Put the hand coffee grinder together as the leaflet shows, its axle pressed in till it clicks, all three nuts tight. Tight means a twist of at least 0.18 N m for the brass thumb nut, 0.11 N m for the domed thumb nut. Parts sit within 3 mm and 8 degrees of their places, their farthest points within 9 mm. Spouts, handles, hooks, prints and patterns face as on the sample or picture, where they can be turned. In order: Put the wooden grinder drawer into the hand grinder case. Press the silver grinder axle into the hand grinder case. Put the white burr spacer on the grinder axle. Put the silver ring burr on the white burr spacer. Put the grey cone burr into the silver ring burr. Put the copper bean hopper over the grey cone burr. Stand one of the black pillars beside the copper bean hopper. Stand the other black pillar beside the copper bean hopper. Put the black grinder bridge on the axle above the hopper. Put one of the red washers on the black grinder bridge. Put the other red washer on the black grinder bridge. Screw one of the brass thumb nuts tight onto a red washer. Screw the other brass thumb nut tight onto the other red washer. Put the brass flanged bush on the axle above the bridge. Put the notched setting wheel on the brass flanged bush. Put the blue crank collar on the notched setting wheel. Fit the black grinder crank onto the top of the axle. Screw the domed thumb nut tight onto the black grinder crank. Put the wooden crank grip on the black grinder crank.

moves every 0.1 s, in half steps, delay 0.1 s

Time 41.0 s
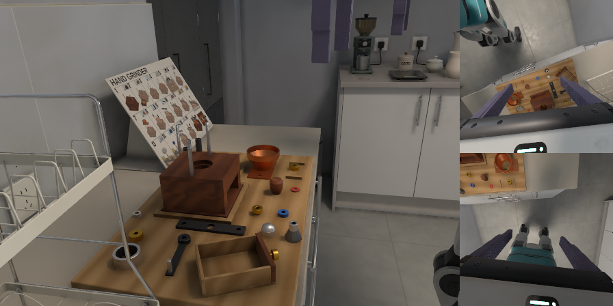C523 R601522475500600500547500588128e638467539 L539522394500600500453500412128e593468343

hold
B505500500
B517500500
B533500500
B546500500
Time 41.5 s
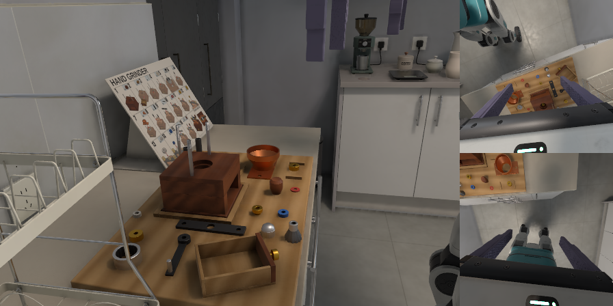C523 R599521476500600500547500588128e636467540 L537522395499600500453500412128e590468344

B553500500
B553500500
B546500500
B534500500
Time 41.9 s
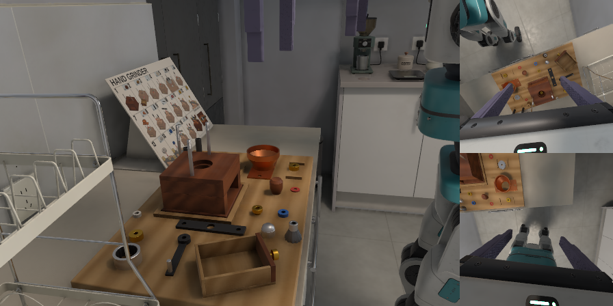C523 R576522488500600500547500588128e617467550 L515522407500600500453500412128e571468354

B519500500
B505500495
B498500481
B498500464
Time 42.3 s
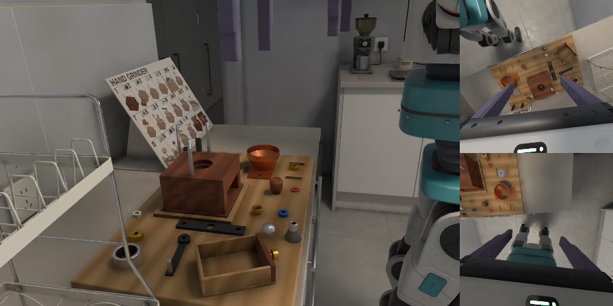C523 R570522492500600500548500588128e608467555 L508522412500600500452500412128e562468360

L499500506 B499500455
B500500458
L500500500 B501500473
hold
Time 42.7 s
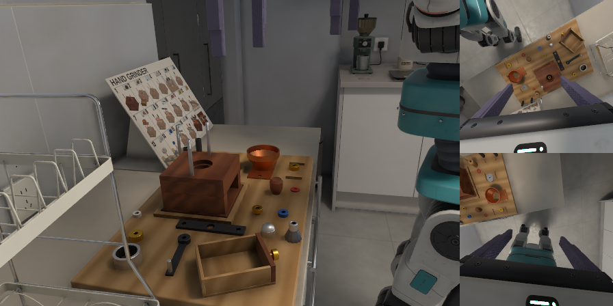C523 R576522500500600500558500581128e621467558 L504522428500600500442500419128e551467369

L500500496
hold
hold
hold
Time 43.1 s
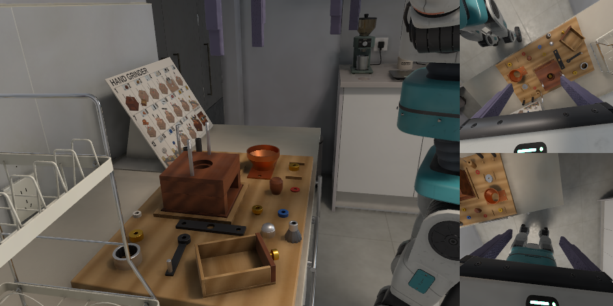C523 R576522500500600500559500581128e622467558 L504522428500600500442500419128e550468371

hold
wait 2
L500500496500502500500
L497500492498506501500
L497500483498512501500e508498495
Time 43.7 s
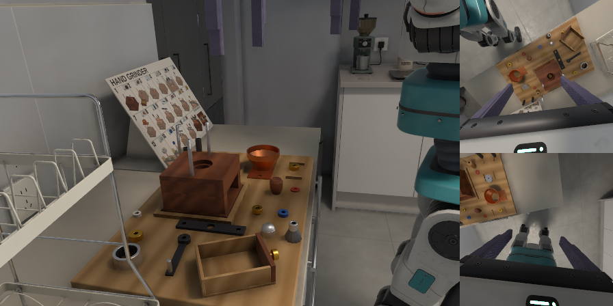C523 R576522500500600500559500581128e622467558 L504522428500600500441500419128e550468370

L495498477498516504500e515496490
L494498471498520504500e516498488
L494500464495524503500e517500485
L492500458495528503500e520500483
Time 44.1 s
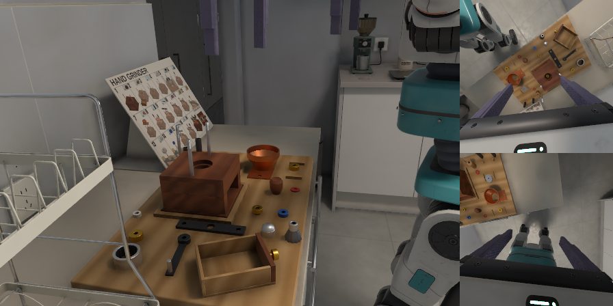C523 R576522500500600500559500581128e622467558 L503522423498600499432498427128e552468368

L494500452495534503500e525500480
L495502447495538503500e528502478
L497504443492540503500e528506478
L498504440492542503500e530506476
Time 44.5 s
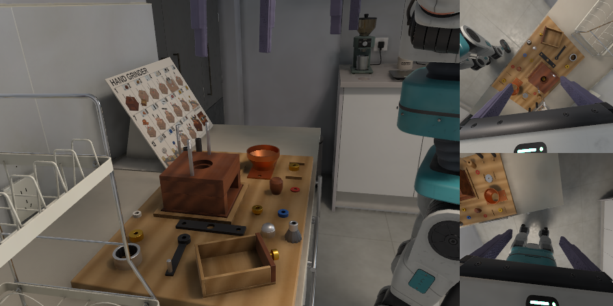C523 R576522500500600500559500581128e622467558 L501522413495600496416494446128e558468364

L500508436493546500500e531508474
L504510434493548500500e532512473
L506514435492550498500e532516473
L507518436492554495500e531518474
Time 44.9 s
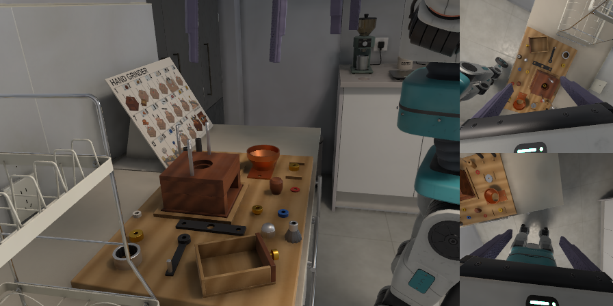C523 R576522500500600500559500581128e622467558 L501524399492600494403491478128e564471357

L510522437492556495500e531520474
L514526439494556494500e532522473
L516530443496556493500e531526474
L515532448496556493500e527528476
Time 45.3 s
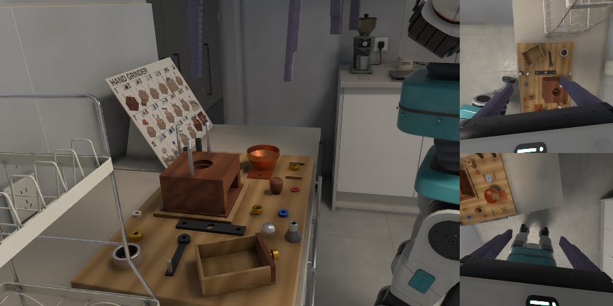C523 R576522500500600500559500581128e622466558 L504529385493599493402494520128e571476351

L516534454497556495500
L517536459499556494500
L518538465499554494500
L517538471500552493500e517530485
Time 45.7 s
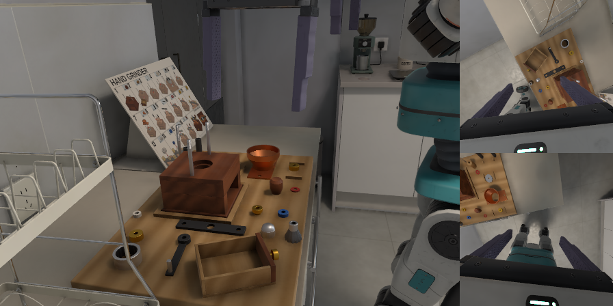C523 R576522500500600500559500581128e622467558 L507536375494600495419498559128e578483346

L517536475500550493500e514534484
L515534479501546494500e512534485
L514534484501542494500e510528489
L513532490502538496500e509524492
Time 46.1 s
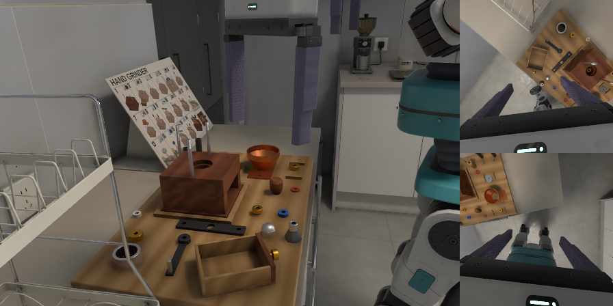C523 R576522500500600500559500581128e622467558 L511544369497600497447501585128e581490342

L510526494502534496500e507520493
L507522493501528497500e506518494
L507518496501524497500e504514495
L506514499502518499500e502514496
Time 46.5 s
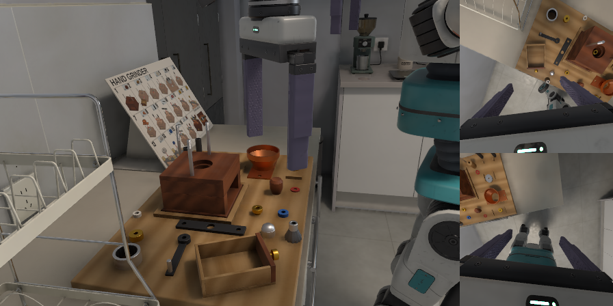C523 R576522500500600500559500581128e622467558 L513551367499600499471501596128e583494341

L504508500502510499500
L502504499500504500500
L500502500500502500500
L500500500
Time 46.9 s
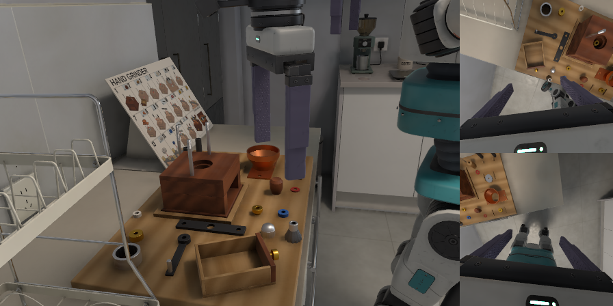C523 R576522500500600500559500581128e622467558 L514553367500600500480500598128e584496340

hold
hold
L500512500
L500530500
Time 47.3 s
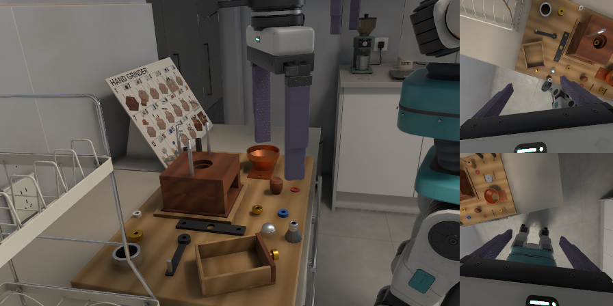C523 R576522500500600500559500581128e622467558 L514553367500600500480500598128e584496340

L500554500
L500572500
L500582500
L499586498
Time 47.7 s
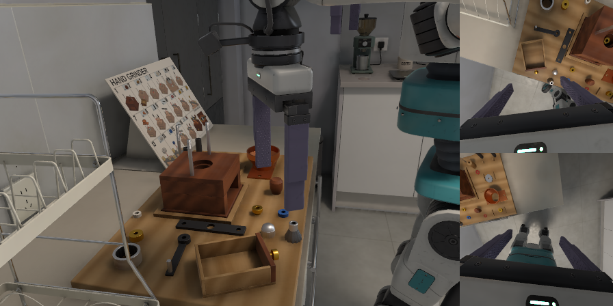C523 R576522500500600500559500581128e622467558 L514566367500600500480500598128e584497340

L500584500
L501576502500500500460
L500552500500500500460
L499528498498500501460
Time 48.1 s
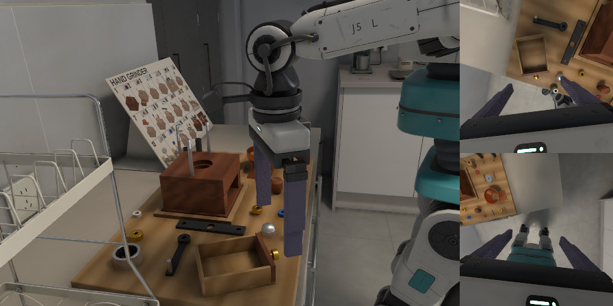C523 R576522500500600500559500581128e622467558 L514583367501600500480500598128e582498340

L501506497
L502492499500500500460
L500494500500498500460
L500502500500498500460
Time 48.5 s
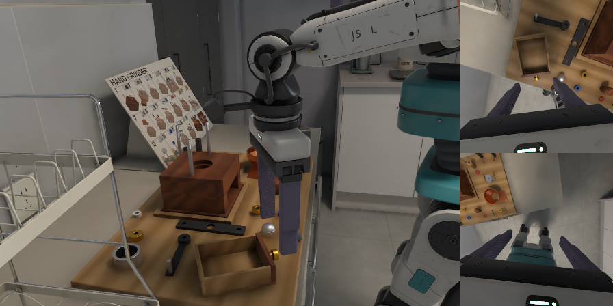C523 R576522500500600500559500581128e622467558 L514584367500600500480500598088e582498340

L500504500500500500460
L500502500500500500460
L500500500500500500462
hold
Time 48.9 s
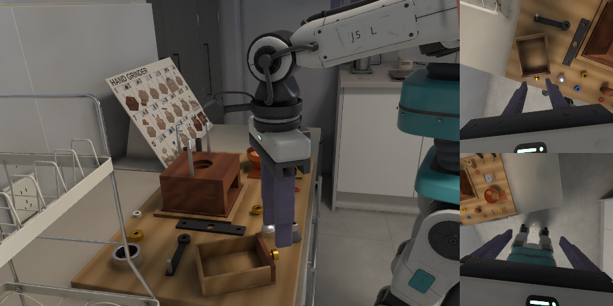C523 R576522500500600500559500581128e622467558 L514585367500600500479500598048e582498340

hold
hold
hold
hold
L498510501
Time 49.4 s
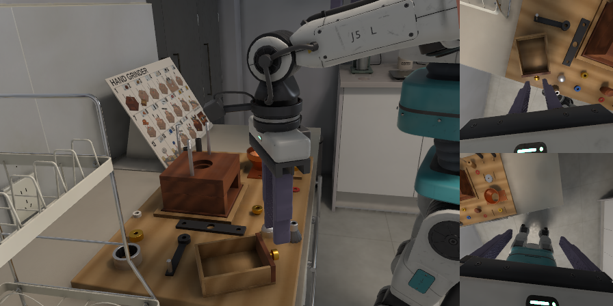C523 R576522500500600500559500581128e622467558 L514585367500600500479500598033e582498340

L498524501501502502500
L498542501
L498552501e486514500
L498546501
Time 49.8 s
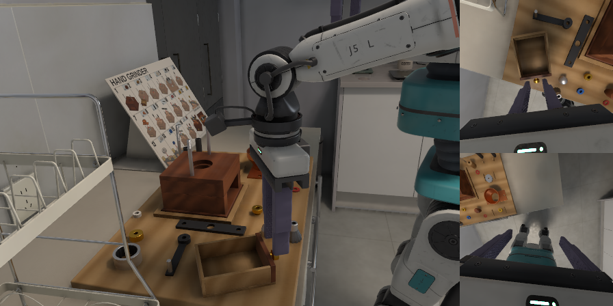C523 R576522500500600500559500581128e622467558 L514592367500600500480500598033e580499340

L500534500
L500522500
L497514499500500500500
L494506499
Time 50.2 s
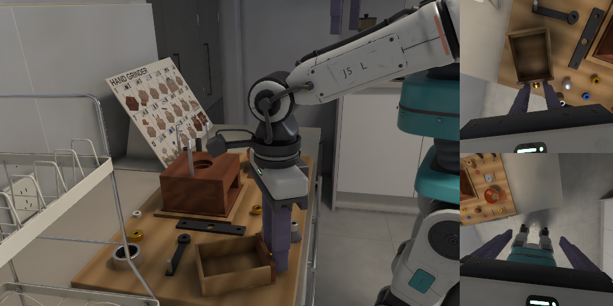C523 R576522500500600500559500581128e622466558 L514598367500600500480500598033e578501340

L494502499
hold
hold
L500500500500500500467
hold
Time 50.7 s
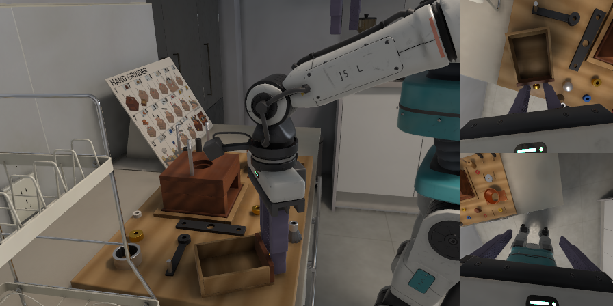C523 R576522500500600500559500581128e622466558 L513599367500600500480500598033e577501340

hold
hold
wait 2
L500498500
L501490502
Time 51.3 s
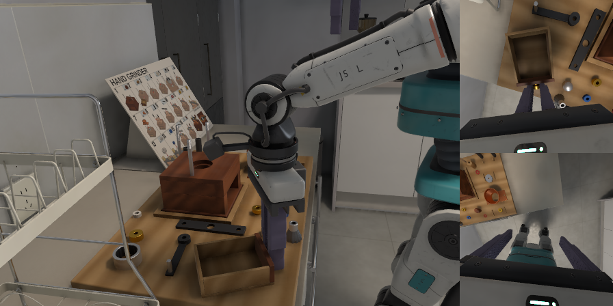C523 R576522500500600500559500581128e622466558 L513599367500600500480500598016e577501340

L505478504500502500500
L517470513500508500500
L531466523500514500500
L543466535500518500500
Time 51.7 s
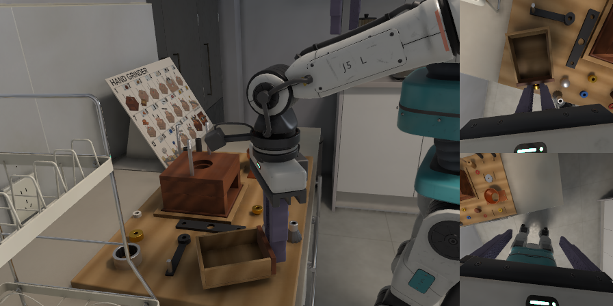C523 R576522500500600500559500581128e622466558 L515595368500600500483500599016e579500340

L552468545500522500500
L552480560500526500500e522496498
L546492570502530499500e504504500
L535498579502532499500e479510501
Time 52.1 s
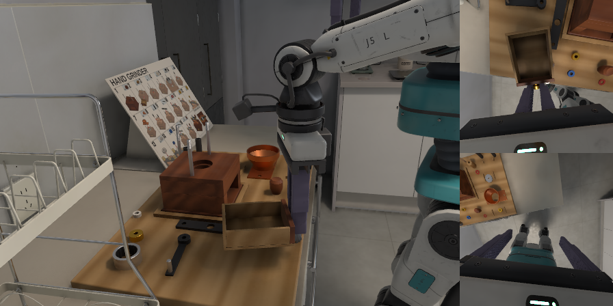C523 R576522500500600500559500581128e622466558 L525589378499600500500500600016e585498340

L525500586502532499500
L513502584500530500500
L504504575500524500500
L500506557503518501500
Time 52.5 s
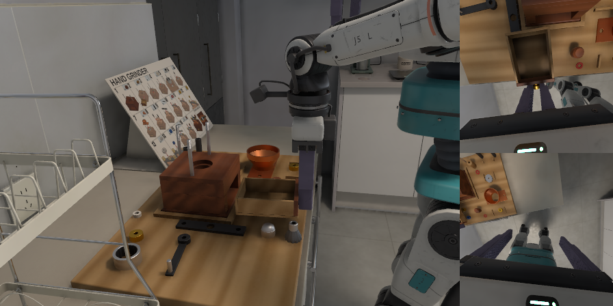C523 R576522500500600500559500581128e622466558 L531589396500600500523500597016e577500341

L500508538503512501500
L499514522501506502500
L499520510
L499518503
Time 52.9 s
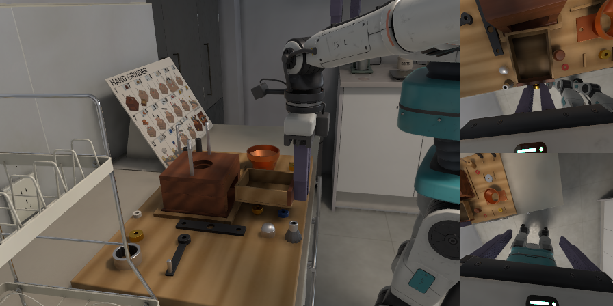C523 R576522500500600500559500581128e622466558 L531591405500600500533500594016e568503343

L499510498
hold
hold
hold
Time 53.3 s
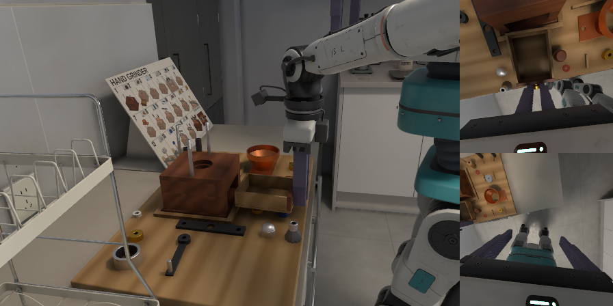C523 R576522500500600500559500581128e622466558 L531594405500600500533500594016e566503343

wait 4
L499500503500500500500
L496500505499500498500
L493500507500500496500
L493500507500502496500
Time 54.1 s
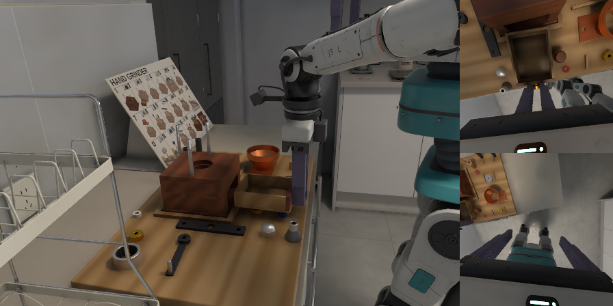C523 R576522500500600500559500581128e622466558 L530594406501600500533500594016e565504343

L493498507498502497500
L492498505498500497500
L490500504
L489500505
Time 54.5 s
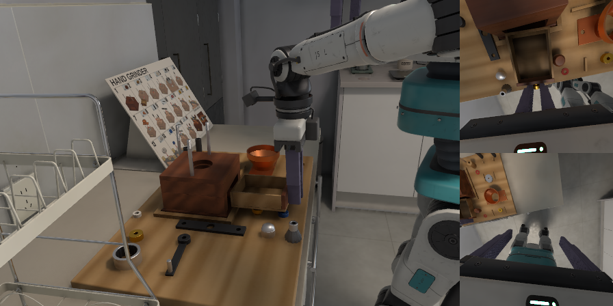C523 R576522500500600500559500581128e622466558 L528594407504600499533500594016e561505345

L490500504
L491500501
L493498497
L497498495
